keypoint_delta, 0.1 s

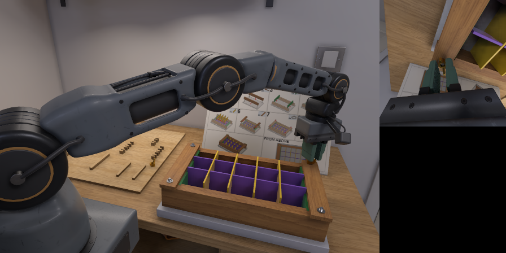R 335 337 609, 0 100 0, -97 0 -25, 14. Base. Camera 463, 0 39 92, 100 -1 0

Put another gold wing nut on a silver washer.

R491476502505500503497500498 B500500500
